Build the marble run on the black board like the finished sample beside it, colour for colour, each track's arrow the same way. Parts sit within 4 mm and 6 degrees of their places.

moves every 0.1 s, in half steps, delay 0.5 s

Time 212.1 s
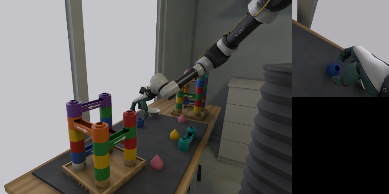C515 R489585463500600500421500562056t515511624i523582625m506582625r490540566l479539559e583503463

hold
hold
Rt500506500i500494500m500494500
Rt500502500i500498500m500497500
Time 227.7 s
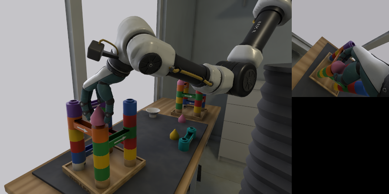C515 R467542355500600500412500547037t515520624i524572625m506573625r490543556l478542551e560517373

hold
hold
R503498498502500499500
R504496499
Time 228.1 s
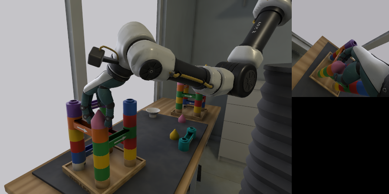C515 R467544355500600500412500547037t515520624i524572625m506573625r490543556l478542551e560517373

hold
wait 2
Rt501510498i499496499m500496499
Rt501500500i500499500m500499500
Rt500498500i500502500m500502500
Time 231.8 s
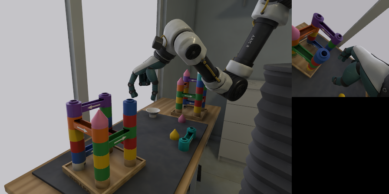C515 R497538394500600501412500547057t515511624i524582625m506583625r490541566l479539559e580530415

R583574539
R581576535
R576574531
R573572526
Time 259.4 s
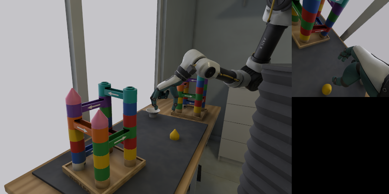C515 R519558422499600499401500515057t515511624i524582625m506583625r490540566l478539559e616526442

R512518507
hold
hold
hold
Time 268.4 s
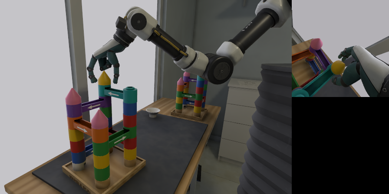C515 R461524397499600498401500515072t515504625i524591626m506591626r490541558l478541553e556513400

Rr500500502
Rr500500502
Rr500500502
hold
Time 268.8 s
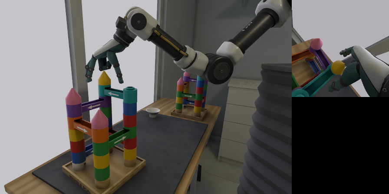C515 R461524397499600498401500515096t515488623i524604625m506606625r490540563l478539558e556513400

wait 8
R502486499
R503470498
R504448499
R506434501
R512448518500502500500
R525484548500504500500
R539524577502508499500
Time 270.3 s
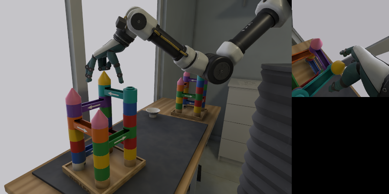C515 R461524397499600498401500515096t515488623i524604625m506606625r490540566l478539560e556512400

R546544592500510500500
R547552593500510500500
R548556591500510500500
R547556589502508499500
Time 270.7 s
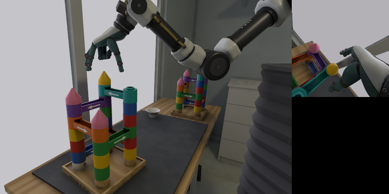C515 R462514398499600498401499515096t515488623i524604625m506606625r490540566l478539560e553509401

R546558587500508500500
R544558588500510500500
R545560590500510500500
R545558590502510499500
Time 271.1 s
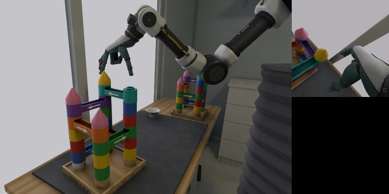C515 R470521415499600499402499521096t515488623i524604625m506606625r490540566l478539560e561516418

R545558590500508500500
R544558588500508500500
R544558588500508500500
R544560588502510499500
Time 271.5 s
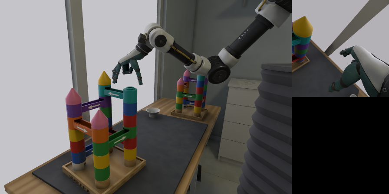C515 R478533433499600499404500527096t515488623i524604625m506606625r490540566l478539560e575517441

R544560588502510499500
R543560587500510500500
R541560588500508500500
R542560589500508500500
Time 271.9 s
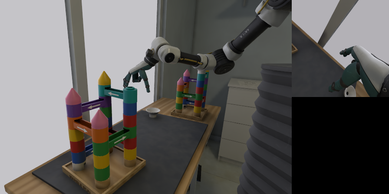C515 R487546451499600499405500532096t515488623i524604625m506606625r490540566l478539560e589509462

R542560589502508499500
R542558585502510499500
R540556582502508499500
R534546569501508502500
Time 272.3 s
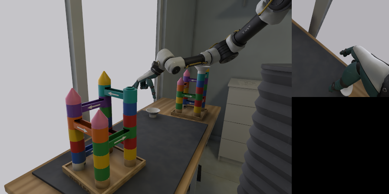C515 R495558469500600499408500539096t515488623i524604625m506606625r490540566l478539560e598497474

R525532548
R515518526
hold
R500498500
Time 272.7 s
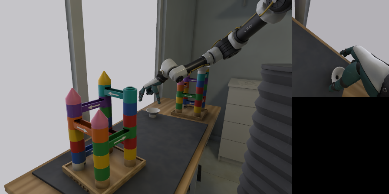C515 R504571487500600500410500544096t515488623i524604625m506606625r490540566l478539560e602493478

hold
R501496497
hold
hold
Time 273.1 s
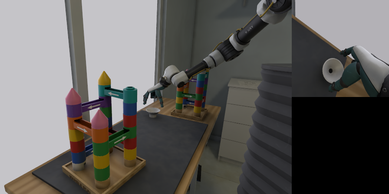C515 R509579498500600500412500547096t515488623i524604625m506606625r490540566l478539560e604496476

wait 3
R501518497
R500538500
R501550497
R501544497
R502534496
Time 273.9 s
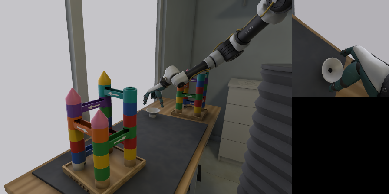C515 R509579499500600500412500547096t515488623i524604625m506606625r490540566l478539560e604496476

R501522497
R501512497
R501508497
Ri500502499
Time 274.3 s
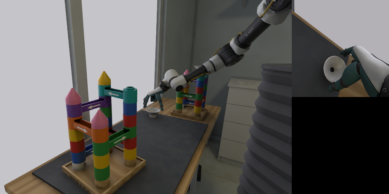C515 R509585499500600500412500547096t515488623i524604625m506606625r490540566l478539560e603503471

hold
hold
Ri500504499
hold
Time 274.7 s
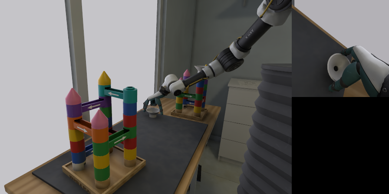C515 R509591499500600500412500547096t515488623i524604625m506606625r490540566l478539560e601508466

hold
Ri500501500
Ri500499500
hold
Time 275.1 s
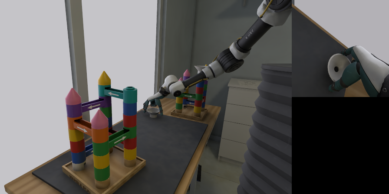C515 R509592499500600500412500547096t515488623i524603625m506606625r490540566l478539560e601508466

hold
hold
hold
Ri500505498
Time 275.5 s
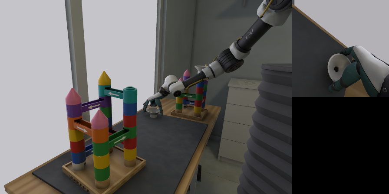C515 R509592499500600500412500547096t515488623i524607624m506606625r490540566l478539560e601508466

Ri500506498
hold
Ri500503499
hold
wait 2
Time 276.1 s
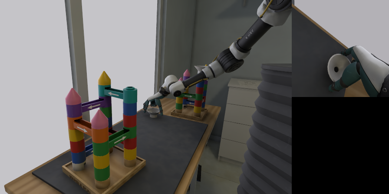C515 R509592499500600500412500547096t515488623i523602625m506606625r490540566l478539560e601508466

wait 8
Rt500502501i500499501m500499500
Rt500518502i500488501m500488500
Ri500488501
Rt500502501i500488500m500488500
Rt500498500i500501500m500499500
Rt500513501i500495502m500496500r500500499l501500499
Rt501532500i499491502m500491500r500500497l501500497
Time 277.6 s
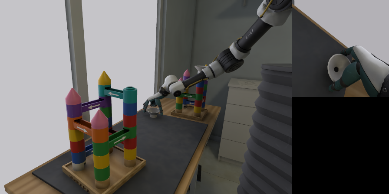C515 R509592499500600500412500547096t515489623i523605625m506605625r490540566l478539560e601508466

Rt502536498i499483502m500486499
Rt502529498i499481501r500500497l501500497
R499486498t503529496i498475500m500490498r500500497l501500497
R499468498m500491499
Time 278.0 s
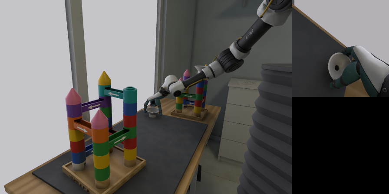C515 R509592499500600500412500547085t515495625i524597625m506594625r490540566l478539560e601508466

R497448488500498500500r500500497l500500498
R492434469500492500500t502524498i499484501m500494500r500501497l500500498
R485426445500486500500t502518499i499488501m500498500l500500498
R478420423500482500500t501513500i499491501m500500501r500501498l500501498
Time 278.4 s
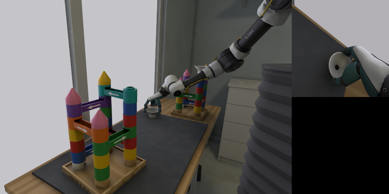C515 R509592499500600500412500547069t515507625i524597625m506586625r490540562l479539556e601508466

R475422411499480498500t501509501i499492502m500502501r500501498
R473424405499478498500t501506501i499493502m500502500l500501499
R472426403499476498500t501505501r500501499l500501499
R473426401500476500500t501510500i499488501m500499499r499501499l500501499
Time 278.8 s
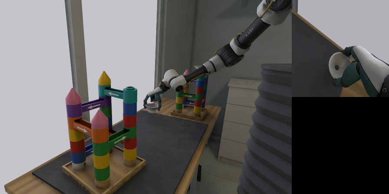C515 R508582495499600500410500544067t515507624i524594625m506584625r490540559l479539554e603502472

R474428402500478500500t502519500i499485501m500495500
R475430401500480500500t502526499i499483501m500493500r500501499
R474430399500480500500t502524499
R476432398500480500500t502521499i499487501m500497499
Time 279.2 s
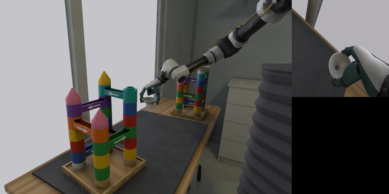C515 R503567478500600500405500531072t515505624i524596625m506587625r490541557l478540552e602492479

R476432398499480498500t501518499i499488501m500498499
R475434397499480498500t501516500i499489501m500499500
R475434397500482500500t501514500i499489501
R477436396500482500500t501512500i499490501m500499500
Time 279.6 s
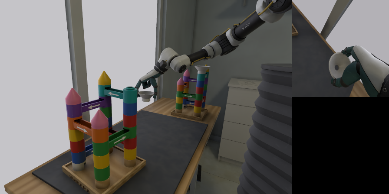C515 R497553459500600500401500517068t515506624i524594625m506584625r490542556l478541551e598488480

R478436395500482500500t501511501m500499500l500501500
R478438395500484500500t501510501i499491502
R478440395500486500500m499500500
R478440395500486500500t501513500i499488501m500499500
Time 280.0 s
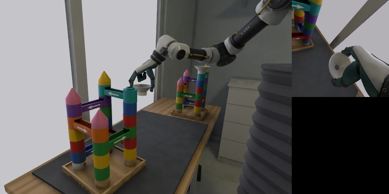C515 R493541439500600500400500503068t515507624i524595625m506585625r490543556l478541551e593502470

R480440393500488500500t502520499i499484501m500496500
R480442393500490500500t502525498i499482501m500494499
R479446396500490500500t502523498i499484501
R480450401502492499500t502519499i499487501m500496499
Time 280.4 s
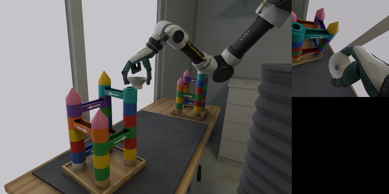C515 R488528419500600500400500492071t515505625i523596625m506585625r490543556l478542551e581517446

R485458419502494499500t501515500i499488501m500498500
R490470442t501512501i499490502m500500501
R496482469t501509501i500491502m500501501
R498490487499500503500t501508500i500492501m500501500
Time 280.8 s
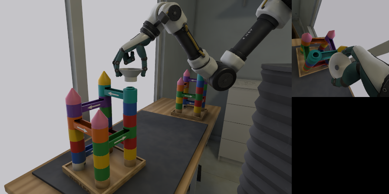C515 R484517398500600499401500484067t515507624i523594625m506584625r490543556l478542551e568521415

Rt501513500i499487501m500499499
Rt502519499i499484501m500496499
hold
R507500496t501517500i499489501m500498500
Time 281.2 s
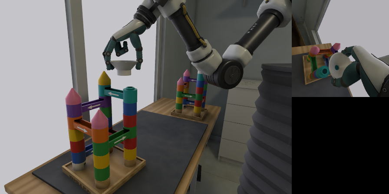C515 R480510383501600500402501480070t515506624i523595625m506585625r490543556l478542551e561516394

R516512492t501513500i499490501m500499500
R526524485t501511501i499491502m500500501
R529532483t501509501m500501501
R524532486t501509501i499491501
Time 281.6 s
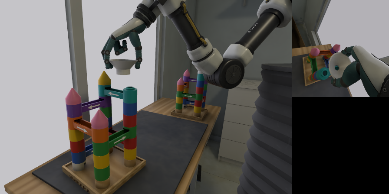C515 R480510383500600500402500480068t515506624i524594625m506585624r490543556l478542551e561515392

R516528492t502514500i499486501m500498499
R508522497502500499500t502522499i498484501m500494499
R502514499t502524499i498484501
R502510499t502521499i499486501m500496500
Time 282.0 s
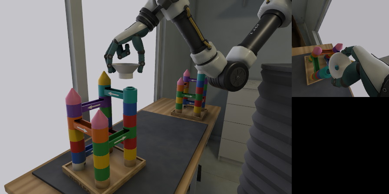C515 R483514381500600500402500480070t515506624i524596625m506586625r490543556l478542551e564517390

R502508499t502518500i499487501m500498500
R503506498t502516500i499489501m500499500
Rt501514500i499490501m500499500
Rt501513500m500500501
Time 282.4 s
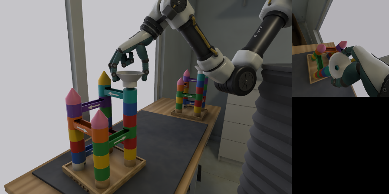C515 R485519380500600500402500480068t515506624i524594625m506584625r490543556l478542551e569520389

Rt501512500
R502498499i499490501
Rt501511500i499491501m500499499
Rt501505501i500496501
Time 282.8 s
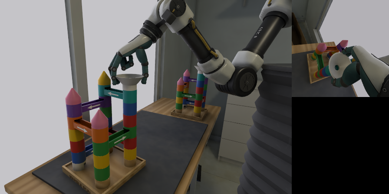C515 R485521380500600501402501480069t516506624i523594625m506585625r490543556l478542551e570521389

Rt500500501i500501500m500501500
Rt500498500i500502500m500503501
Rt500497500i500504500m500505501
Rt500490500i500509500m500514500r500499502l500499502
Rt500485498i500509499m500518499r500499504
Rt500485497i500505499m500515499r500497505l501498505
Rt500493499r500499506l501497504
Rt500499500i500501500m500502500l501499505
Rr500500504l500499504
Rl500500502
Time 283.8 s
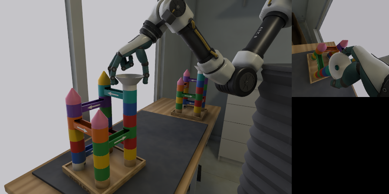C515 R485522380501600501402501480083t515499625i524602625m506592626r490543556l478542551e570521389

Rr500500502l500500502
hold
hold
hold
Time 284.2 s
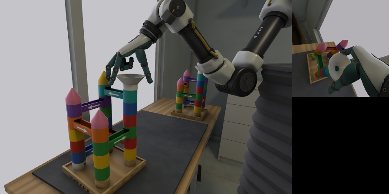C515 R485522380500600501402501480096t515486622i524605625m506606625r490540563l479539557e570521389

hold
R503486498
R503466498
R502448503
R502436511
R501442538
R499456575
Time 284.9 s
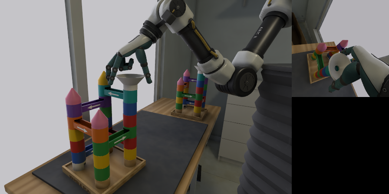C515 R485522380500600501402501480096t515488623i524606624m506606625r490541566l478539560e570521389

R499474604
R501482610498500501500
R502486590
R502488561
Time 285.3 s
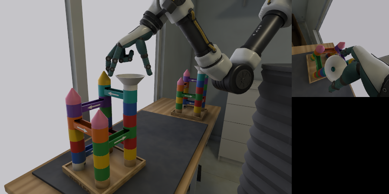C515 R485514381500600501402501480096t515488623i524606624m506606625r490541566l478539560e566518389

R503492529
hold
hold
hold
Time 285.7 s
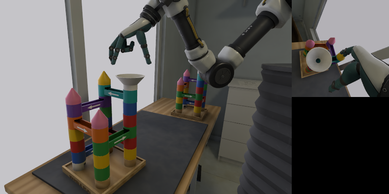C515 R484508398500600500402500480096t515488623i524606624m506606625r490541566l478539560e561517412

hold
hold
hold
R502496499
